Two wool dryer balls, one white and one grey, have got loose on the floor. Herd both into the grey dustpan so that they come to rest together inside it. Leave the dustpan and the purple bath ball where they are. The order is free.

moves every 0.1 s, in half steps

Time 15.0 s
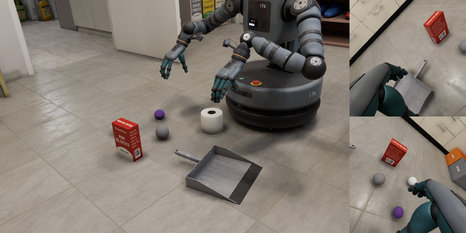C527 R492630614500600500417500444096t515488623i521606624m504606625r487607622l472604602e535594690 L540628536500600500583500556096t515512623i521394624m504394625r487393622l472396602e612599511

Rt504499500i500503499m500503500r500503499l499502499
Rt514498499i501506497m500513496r498513495l498505497
Rt514498499m500513496
Rt513499499i501505497m500512496r498513494l498505497
Rt508500499m500507498r499508496l498503497
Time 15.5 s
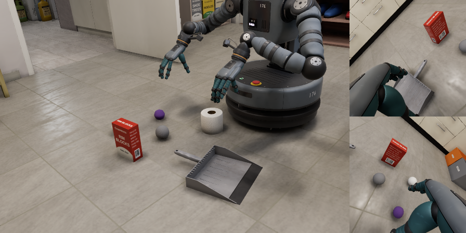C527 R492630614500600500417500444096t531486622i522608623m504621621r485622616l470609599e535594690 L540628536500600500583500556096t515512623i521394624m504394625r487393622l472396602e612599511

Rt509500499m500505499
Rt510500498i501506497m500504499r500502499
Rt511500498m500504499l499503498
Rt512500497m500504499
Rt510500498i500506498
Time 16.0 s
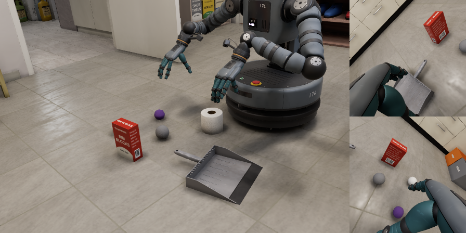C527 R492630614500600500417500444096t547486619i522610622m504628620r485625614l468611598e535594690 L540628536500600500583500556096t515512623i521394624m504394625r487393622l472396602e612599511

Rt511500497l500501499
Rt511501496i500505497
Rt512501496i501510495
Rt511501495i501509495
R500504500t508501496 L500504500
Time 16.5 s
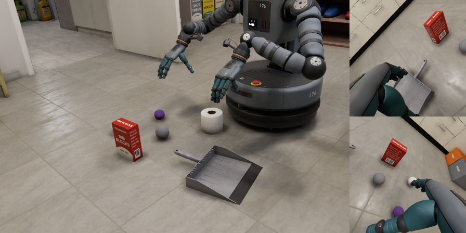C527 R492630614500600500417500444096t565487613i523623616m504628620r485625614l468612597e535594690 L540628536500600500583500556096t515512623i521394624m504394625r487393622l472396602e612599511

R500518500t510501495e500518500 L500518500e500518500
R502534499t507501497e500536500 L502536499e500536500
R503546501t507501497e502546499 L502548499e503546501
R500548500t509502495e502546499 L500548500e503544501
R500544500t511503493e502544499 L500544500e500542500
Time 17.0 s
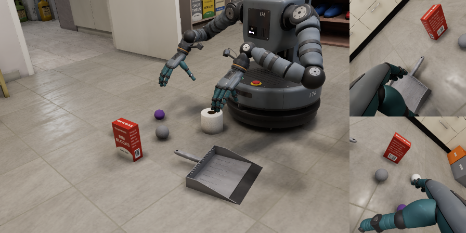C527 R492642614500600500417500444096t578489606i523624615m504628620r485625614l468612597e536603690 L540639536500600500583500556096t515512623i521394624m504394625r487393622l472396602e613608512

R500540500t511503492e500542500 L503540501e500542500
R500532500t510503493e497538499 L503532501e497540499
R500518500t507502495e496528499 L500518500e495528497
Rt506502495
Rt509503492
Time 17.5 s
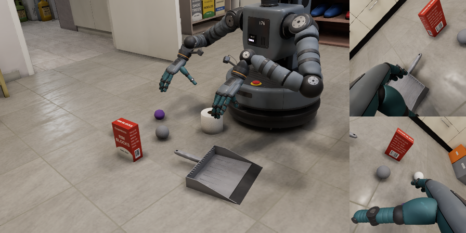C527 R492647614500600500417500444096t591493596i523624615m504628620r485625614l468612597e535611690 L540645536500600500583500556096t515512623i521394624m504394625r487393622l472396602e612616511

Rt509503492 L500500500
Rt507503493
Rt506503494
R497502499
R488504496498502501500
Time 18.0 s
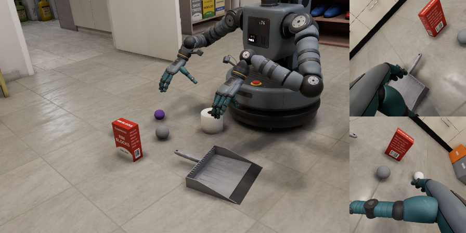C527 R491648614500600500417500444096t602498586i523624615m504628620r485625614l468612597e535611690 L540645536500600500583500556096t515512623i521394624m504394625r487393622l472396602e612616511

R472508490497504503500t501500499
R455516485495506504500
R436522479492510507500
R417528473490512509500
R405532466490514509500
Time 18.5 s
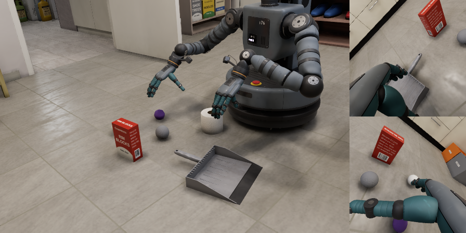C527 R477653609496600495413494451096t603498585i523624615m504628620r485625614l468612597e532617682 L540645536500600500583500556096t515512623i521394624m504394625r487393622l472396602e612616511

R397536462492514509500
R394536461495516510500
R394534461496516512500
R398532460498514513500
R401530461498514513500
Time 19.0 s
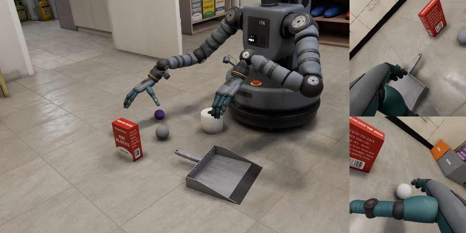C527 R445663597486599492408484464096t603498585i523624615m504629620r485625614l468612597e524624659 L540645536500600500583500556096t515512623i521394624m504394625r487393622l472396602e612616511

R415526467500512513500
R432520474501510510500
R451512480501508508500
R468506487500506506500
R484502495
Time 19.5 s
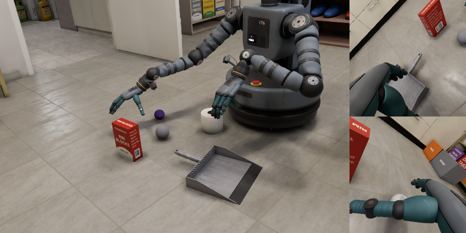C527 R431668591479598493407478471096t603498585i523624615m504629620r485625614l468612597e518620641 L540645536500600500583500556096t515512623i521394624m504394625r487393622l472396602e612616511

hold
hold
hold
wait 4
R499510503
R497522503
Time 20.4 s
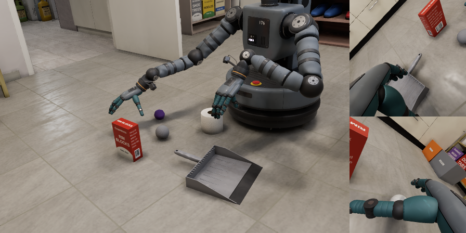C527 R430669592478597493407477471096t603498585i523624615m504629620r485625614l468612597e518620640 L540645536500600500583500556096t515512623i521394624m504394625r487393622l472396602e612616511

R496536499500502500500
R494546500
R496542499
R497530499
R500520500
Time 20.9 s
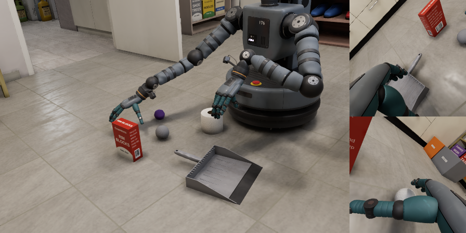C527 R429679591479597493407478472096t603498585i523624615m504629620r485625614l468612597e517618633 L540645536500600500583500556096t515512623i521394624m504394625r487393622l472396602e612616511

R503512501
R509504501
R518500504
R533496512
R545494515
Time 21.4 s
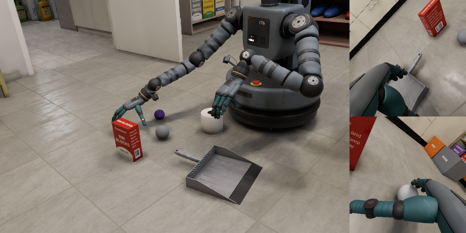C527 R432681593478597494407477472096t603498585i523624615m504629619r485625614l468612597e520622638 L540645536500600500583500556096t515512623i521394624m504394625r487393622l472396602e612616511

R561494518m501499501
R573492522m501498502
R580482526m501497503e545528573
R580472524m500497502
R570462519m499500500
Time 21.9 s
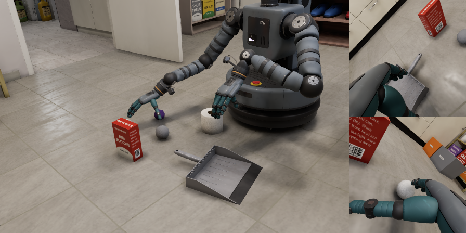C527 R452676599478597493407477472096t603498585i523624615m505627622r485625614l468612597e533631656 L540645536500600500583499556096t515512623i521394624m504394625r487393622l472396602e612616511

R556454517m499501499
R539458510m500502498
R523470507
R509484503
hold
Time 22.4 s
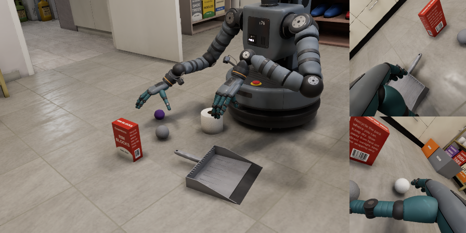C527 R461668601478597494407477472096t603498585i523624615m504628620r485625614l468612597e537632664 L540645536500600500583500556096t515512623i521394624m504394625r487393622l472396602e612616511

hold
R500498500
R497498499
R490502495499500498500
R478506490501502496500
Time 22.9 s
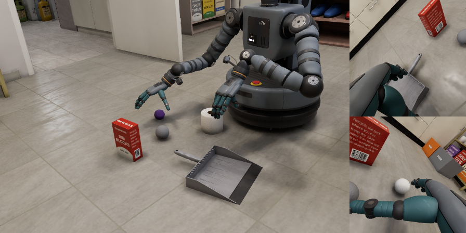C527 R460668601480598494406479473096t603498585i523624615m504628620r485625614l468612597e536631663 L540645536500600500583500556096t515512623i521394624m504394625r487393622l472396602e612616511

R454506483502506493500
R435504475503508489500
R422504469504510486500
R420506468503512484500
R432514472504512486500
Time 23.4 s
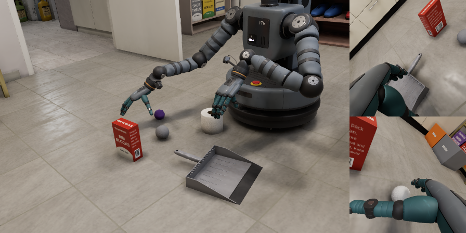C527 R441671594492600498402492481096t603498585i523624615m504628620r485625614l468612597e523625645 L540645536500600500583500556096t515512623i521394624m504394625r487393622l472396602e612616511

R448524477503510489500
R468532485501508491500
R484536490501506496500
R494534496502502499500
R502526499
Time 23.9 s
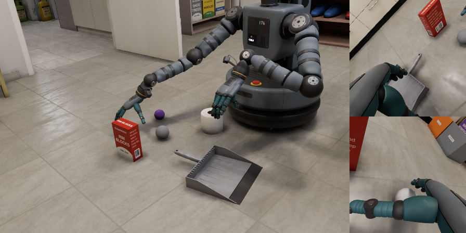C527 R435679590499600500401499486096t603498585i523624615m504628620r485625614l468612597e516615628 L540645536500600500583500556096t515512623i521394624m504394625r487393622l472396602e612616511

R511512503
R520500504
R530490507
R540486506
R551484508
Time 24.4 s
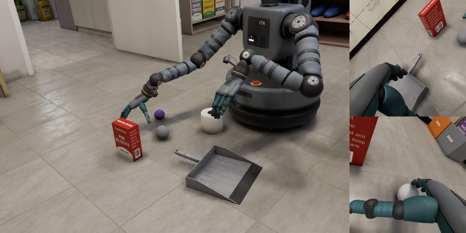C527 R442679591498600500401498486096t603498585i523624615m504629619r485625614l468612597e520623635 L540645536500600500583500556096t515512623i521394624m504394625r487393622l472396602e612616511

R560486510m500498501
R571490510m499496502e533532550
R579492510m499495503e536528551
R582486513m499495504
R580476513m500496503
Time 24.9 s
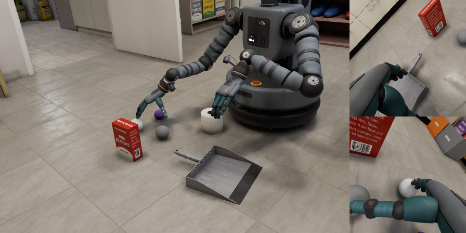C527 R461675594497600500401497486096t603498585i523624615m503626621r485625614l468612597e530631649 L540645536500600500583500556096t515512623i521394624m504394625r487393622l472396602e612616511

R569464511m501500500
R555458507m501503498
R537464505
R522474503
R511486503m500501499
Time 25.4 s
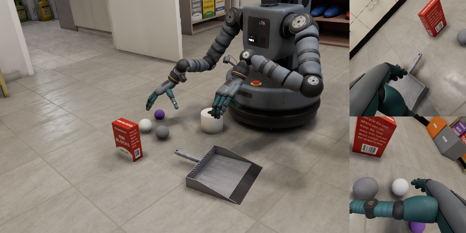C527 R475665596498600500401498486096t603498585i523624615m504628621r485625614l468612597e535633656 L540645536500600500583500556096t515512623i521394624m504394625r487393622l472396602e612616511

R503494501
hold
hold
hold
hold
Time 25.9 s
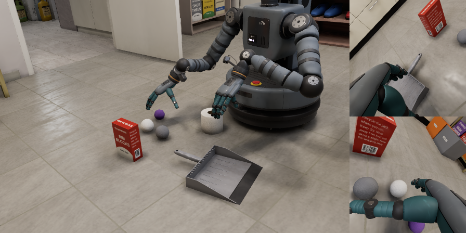C527 R475665596498600500401498486096t603498585i523624615m504628620r485625614l468612597e535633656 L540645536500600500583500556096t515512623i521394624m504394625r487393622l472396602e612616511

hold
R499498498
hold
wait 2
R500500500t488503512i499495503m500487505r502488506l502497503
Rt487512515i498488506l500496503
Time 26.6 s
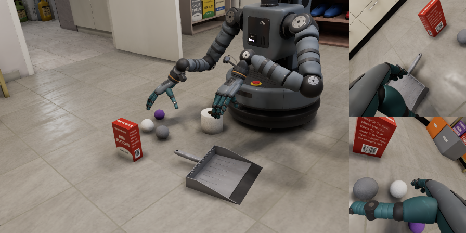C527 R474665596498600500401498486096t600498588i523623615m504625621r486623615l469611597e535633655 L540645536500600500583500556096t515512623i521394624m504394625r487393622l472396602e612616511

Rt483522520i499488506m500487505r500487506l497489507
Rt479520520i500487506m500486504r499487504l496489507
Rt478516517i500487505m500488503r499487504l497489506
Rt481509511i500487504m500491501r500487503l499488505
Rt485506507i499487503m500495500r501487502l501489504
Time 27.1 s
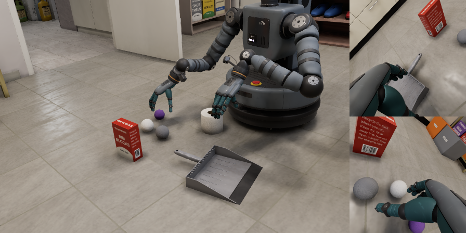C527 R474665596498600500401498486065t569523617i522602625m504604628r486600624l466594608e535633655 L540645536500600500583500556096t515512623i521394624m504394625r487393622l472396602e612616511

Rt491506503i499487502m500496499r501487501l502490503
Rt494509501i499488502m500496499r501490500l502494502
Rt497509499i500491500m500496499r501492500l502494501
Rt498508499i500494500m500496499r500494499
Rt499506499i500496500m500496499r500495499
